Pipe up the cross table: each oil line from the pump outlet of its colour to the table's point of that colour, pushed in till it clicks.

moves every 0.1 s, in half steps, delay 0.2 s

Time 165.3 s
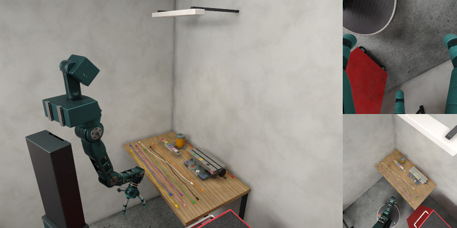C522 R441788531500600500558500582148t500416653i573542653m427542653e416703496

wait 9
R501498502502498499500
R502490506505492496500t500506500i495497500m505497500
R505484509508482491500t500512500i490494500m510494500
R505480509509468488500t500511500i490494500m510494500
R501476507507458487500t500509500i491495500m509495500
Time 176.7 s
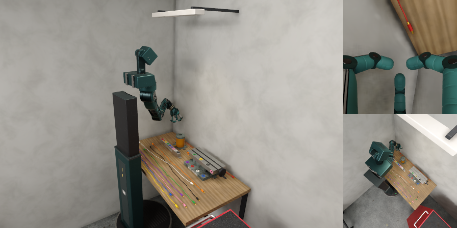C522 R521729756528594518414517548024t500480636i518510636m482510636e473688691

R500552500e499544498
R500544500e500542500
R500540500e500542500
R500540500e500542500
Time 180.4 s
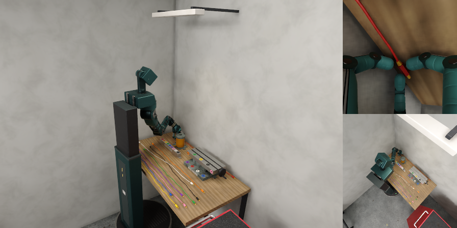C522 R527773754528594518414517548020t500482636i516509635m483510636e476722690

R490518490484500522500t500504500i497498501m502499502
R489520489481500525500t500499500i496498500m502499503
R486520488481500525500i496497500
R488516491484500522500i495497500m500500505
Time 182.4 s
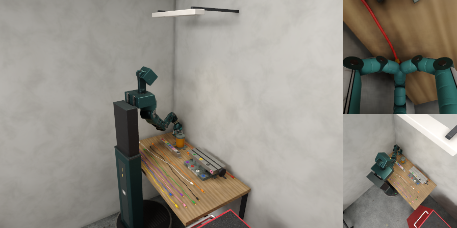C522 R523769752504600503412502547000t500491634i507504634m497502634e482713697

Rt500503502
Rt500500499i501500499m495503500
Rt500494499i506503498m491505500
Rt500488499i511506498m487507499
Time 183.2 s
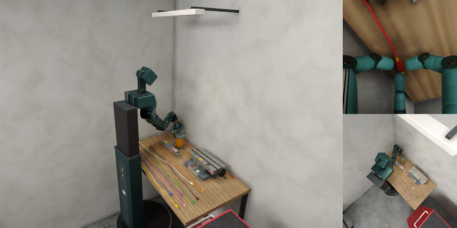C522 R523769752504600503412502547025t500479636i518510636m482510636e482713697

hold
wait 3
R499492498504500492500
R498482497511500481500
R495476497514500476500
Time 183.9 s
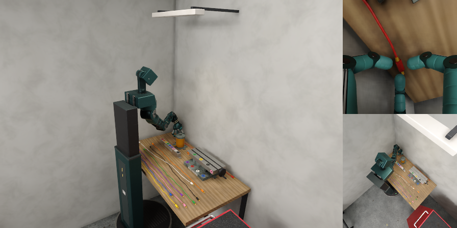C522 R524769752506600504412504547027t500478636i519511636m481511636e481714696

R495474497514500476500
R495474497514500476500
R496476495514500479500
R498484497509500485500
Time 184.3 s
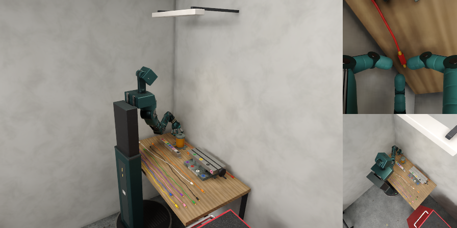C522 R523763752524596515413514548027t500478636i519511636m481511636e475722690

hold
hold
R500500500500500500500
hold
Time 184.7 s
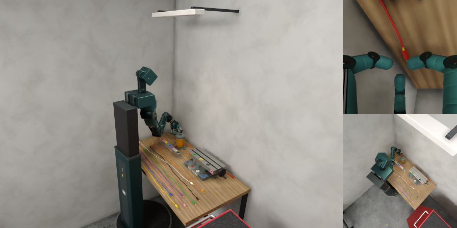C522 R523761752530594519414518548027t500478636i519511636m481511636e473725687

R500502500
R505512503495500507500
R513526510491500515500
R518532514488500520500
R517534512488500520500
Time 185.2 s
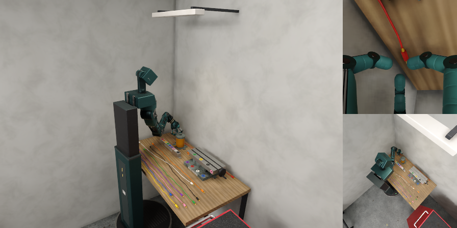C522 R524763752525595516413515548027t500478636i519511636m481511636e475722690

R511532507491500515500
R502528503
R499524498
R499520498
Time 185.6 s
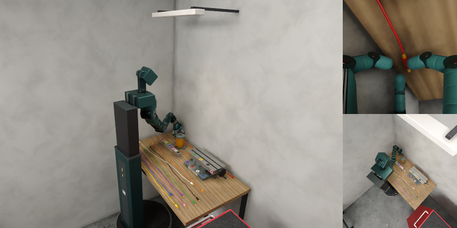C522 R526771754515598509412509547027t500478636i519511636m481511636e480716695

R500516500
R501510502
R501506502
hold
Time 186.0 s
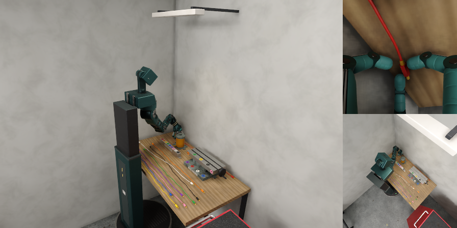C522 R526774754515598509412509547027t500478636i519511636m481511636e480717695

hold
R500504500t500502500i500500501m501499500
R497506500t500505500i497498501m504498500
R496508498498500504500t500505500
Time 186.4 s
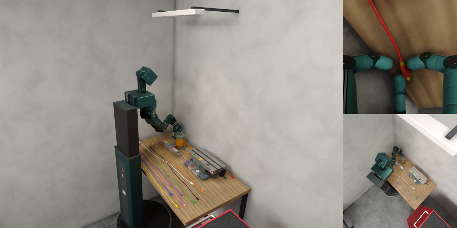C522 R526774754515598509412509547026t500478636i518510635m482511636e480716695

R496510498496500508500t500504500i497498501m504498500
R496510498495500509500t500504500i497498501m504498500
R495510497493500511500t500504500i502501501m504497500
R495510497493500511500t500504500
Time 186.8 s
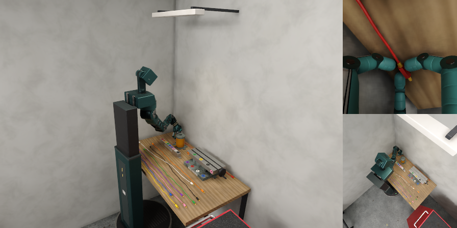C522 R525775754511599507412506547016t500484636i514508635m485509636e481715696

R493510495493500511500t500499500m505497500
Rt500503498i496498499m505497497
R495508497497498502500i495497498m505497496
Rt500504498i494497498
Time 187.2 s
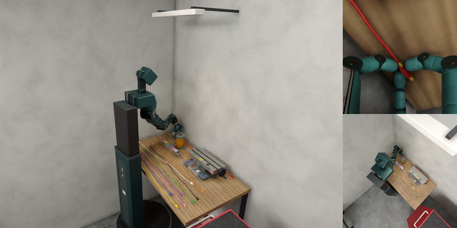C522 R524775753505600504412503547013t500487636i515509635m488507636e483712698

Ri494496498m505497496
Rt500504497i493496497m506497496
Rt500502498i494497498m504497497
Rt500501499i496498499m503499499
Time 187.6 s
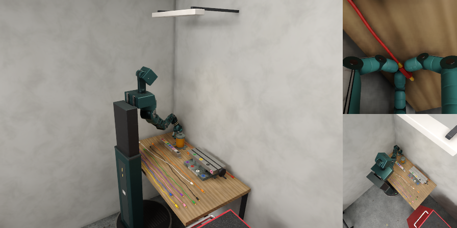C522 R524775753505600503411503546011t500488635i515508634m489506635e483712698

R498504497
R498498497t500501500
R499492498
R499486498
R500476500i495497498m503498498
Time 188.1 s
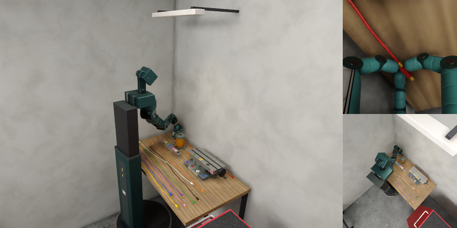C522 R524775753504600503411503546010t500489635i515508635m489506635e482712698

R500472500t500502499i494497497m504498497
R500480500
R500492500t500503498i493496496m505497496
Rm506497496
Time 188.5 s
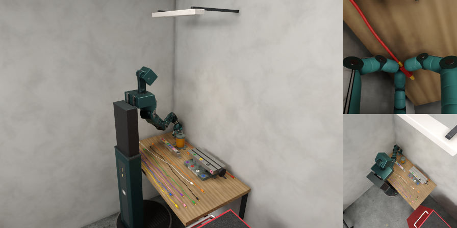C522 R524770753505600503411503546010t500489635i514508636m489506635e482713698

Rt500504497i492495495m506496495
R499496498i491495495m507496495
R500470487t500504497i490494494m507496494
R502442476500500497500t500505497m508496494
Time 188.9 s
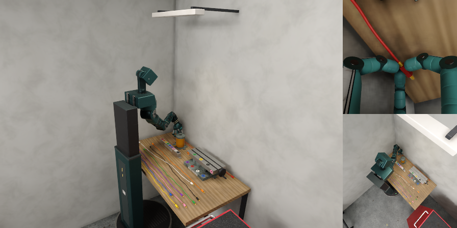C522 R524770753504600503411503546009t500490635i515508636m490506635e482713697

R508418458503500490500i489494493
R514408443504502482500t500505496i488493492m509495493
R520408428506504475500
R528414419508506471500t500505495i487492491m509495492
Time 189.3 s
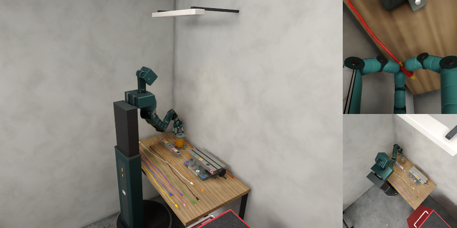C522 R525756747510599504411506546008t500491635i515509636m491505635e481719692

R532418414509508470500t500506495i486492490m510494492
R535416415511510471500i485491490m510494491
R536412419510510474500t500506495i484491489
R538408422512510476500m511494491
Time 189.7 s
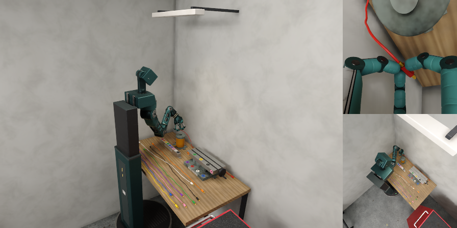C522 R531737730530595511417521551007t500492634i516509636m492505634e479726683

R539408426511512479500t500506494i483490488m511494490
R539408426512512480500t500507494m512493489
R537408428512512480500i482490487
R536408426512514480500
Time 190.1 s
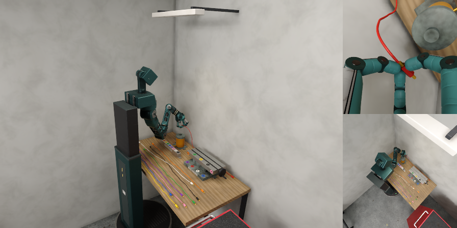C522 R540718714546587516425528560007t500492634i516509636m492505634e483726681

R539408426514514482500t500508493i481489486m513492488
R539408426515514480500i480489485m514492487
R539410426515514480500t500509492i480488484
R542410427515514480500i479488484m515491486
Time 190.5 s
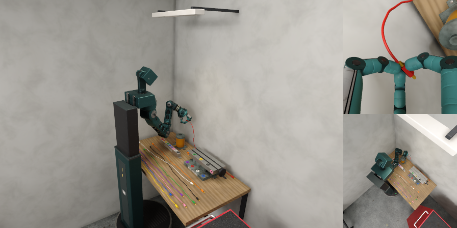C522 R548698698559578520435531570007t500492634i516509636m492505634e493721683

R542410427515516480500t500509491i479488483m515491485
R543410428517516479500t500510491i478487482m516491485
R543412428518514478500m516491484
R543412428517512476500t500510490i477487481m517490483
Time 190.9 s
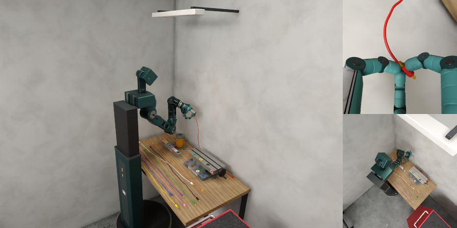C522 R557678682572566522448530580007t500492634i516509636m492505634e508710683

R545410427517512476500
R546410429517512474500
R546412429517510474500
R546414429519508472500t500510491m516491484
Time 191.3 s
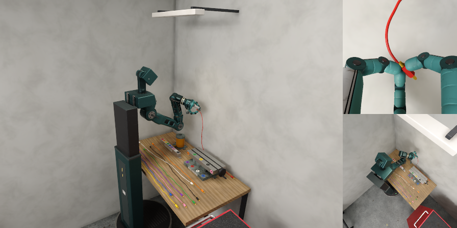C522 R567658667584550523460527588006t500493633i516509635m493504634e524698675

R546414426521508471500
R548416425519506470500t500511490i475486480m517491483
R548416425522504470500t500512488i473485476m519489480
R548416425522502470500t500513487m520489479
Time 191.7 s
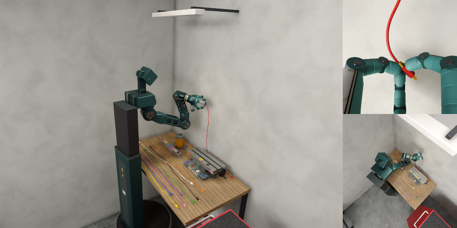C522 R577639652593529523471521593005t500493633i516509635m493504634e536690658

R549418423523500472500i472484474
R552420424523498472500t500513487m521489478
R553420425523498472500m521489477
R555418427523496472500t500514486i471484473m521489477
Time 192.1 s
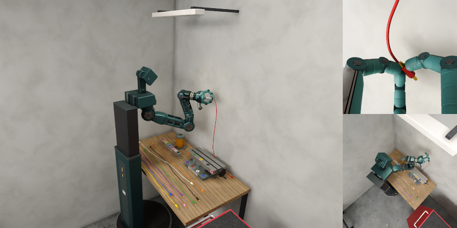C522 R588621635597505525475511596005t500494633i516509635m493504633e541684636

R556418428523494472500i471483472m522488476
R556418428523494472500
R554416430523492472500t500515485i470483471m523488475
R554412433523490472500
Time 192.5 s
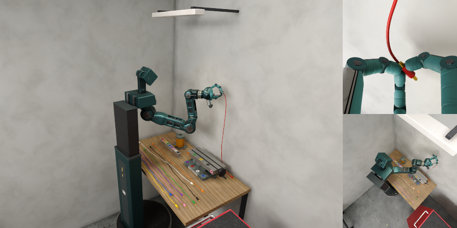C522 R600603620594482527472500596005t500494633i516509635m493504633e541679620

R552408439523488472500
R548404445523488472500
R541396452523486472500m523488475
R535390460520486474500m523488475
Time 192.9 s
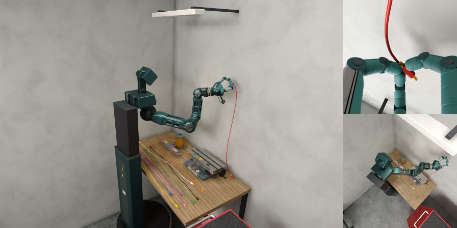C522 R612583606586458530463489592005t500494633i516509635m493504633e540667609

R528384471518490478500m523489475
R518382481514492482500m523489475
R507378492509494488500m523489475
R500380500505498493500m523489475
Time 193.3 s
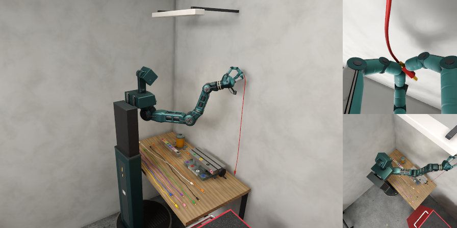C522 R618559597574440530452484586005t500494633i516509635m493504633e539647606

R497408505m523489475
R498442507500500500500m523489475
R501474504m523489475
Rm523489475
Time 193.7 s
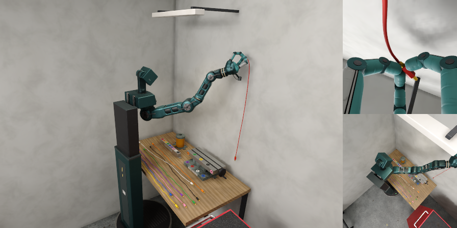C522 R618537596570435529449483584005t500494633i516509635m493504633e533625608

Ri470483471m523489475
Rm523489475
R500500503i470483471m523489475
Ri470483471m523489475
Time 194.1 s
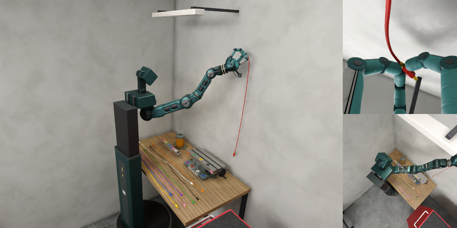C522 R619535596570435529449483584005t500494633i516509635m493504633e533623608

R498498504i470483471m523489475
Ri470483471m523489475
Ri470483471m523490475
Ri470483471m523490475
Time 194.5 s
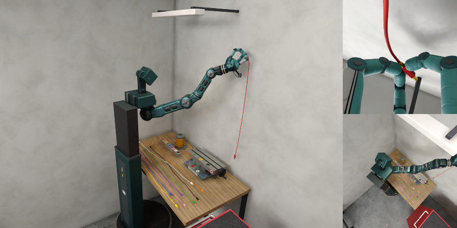C522 R618535597570435529449483584005t500494633i516509635m493504633e533623608

Ri470483471m523490475
Ri470483471m523490475
Ri470483471m523490475
Ri470483471m523490475
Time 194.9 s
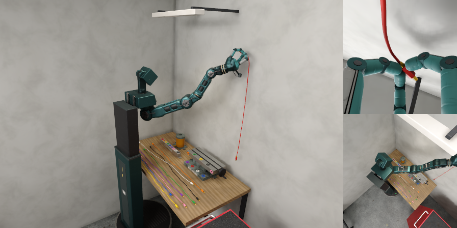C522 R618535597570435529449483584005t500494633i516509635m493504633e533623608

Ri470483471m523490475 B499500500
Ri470483471m523490475 B497500500
Ri470483471m523490475 B496500500
R497498500i470483471m523490475 B496500500
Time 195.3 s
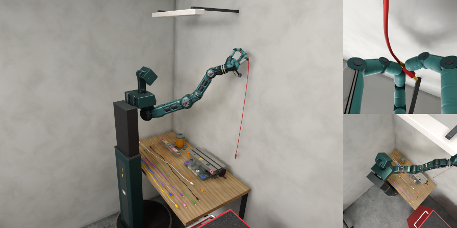C522 R618535597571436529449483584005t500494633i516509635m493504633e533623608

Ri470483471m523490475 B495500500
Ri470483471m523490475 B494500500
Ri470484471m523490475 B494500500
Ri470484471m523490475 B493500500
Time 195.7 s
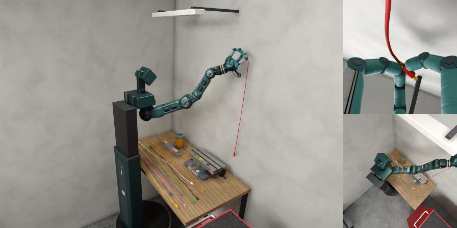C522 R617535596570435529449483584005t500494633i516509635m493504633e531623607

Ri470484470m523490475 B492500500
Ri470484470m523490475 B491500500
Ri470484471m523490475 B491500500
Rt501512488i472485476m521492479 B490500500
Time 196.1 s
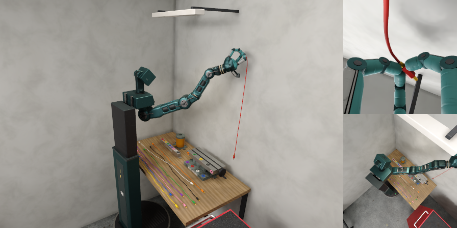C522 R614535594570435529449483584005t500494633i516509635m493504633e528623605

Rt501509491i475487481m518494484 B489500500
Rt501508492i476488482m517495485 B488500500
Rt500509491i476487481m517495485 B488500500
Ri476487481m517495485 B487500500
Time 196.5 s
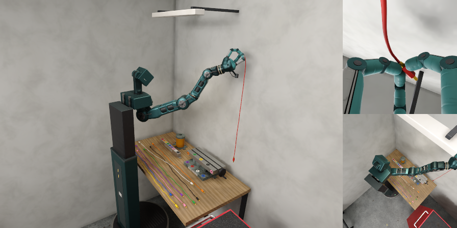C522 R611535591571436529449483584005t500494633i516509635m493504634e525623602

Ri476487481m517495485 B486500500
Ri476487481m517495485 B486500500
Ri476487481m517495485 B486500500
Ri476487481m517495485 B485500501
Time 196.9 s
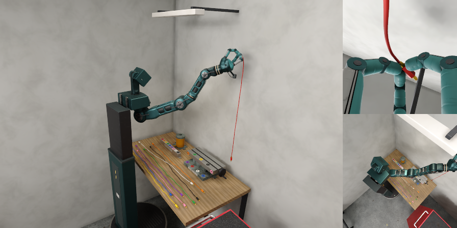C522 R607535587570435529449483584005t500494633i516509635m493504634e520623598

Ri476487481m517495485 B485500501
Ri476487481m517495485 B484500500
Ri476487481m517495485 B484500500
Rm517495485 B483500500
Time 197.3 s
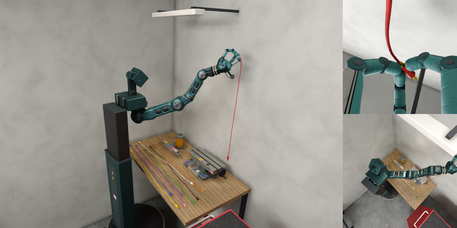C522 R602535584570435530449483584005t500494633i516509635m493504634e515623594

Rm517495485 B483500500
Rm517495485 B483500500
Rm517495485 B483500500
Rm517495485 B483500500
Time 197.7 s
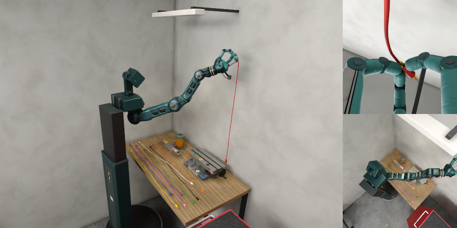C522 R596535579570435530449483584005t500494633i516509635m493504634e510623590

Rm517496485 B482500500
Rm517496485 B482500500
Rm517496485 B482500500
Rm517496485 B483500500
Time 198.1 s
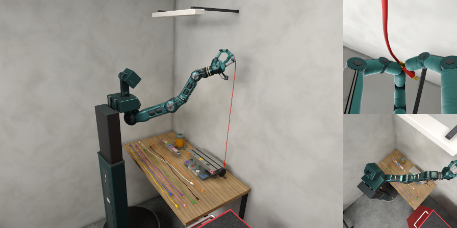C522 R590535574570436530449483584005t500494633i516509635m493504634e504623585

Rm517496485 B482500500
Rm517496485 B482500500
Rt500509490m517496485 B482500500
Rm517496485 B483500500
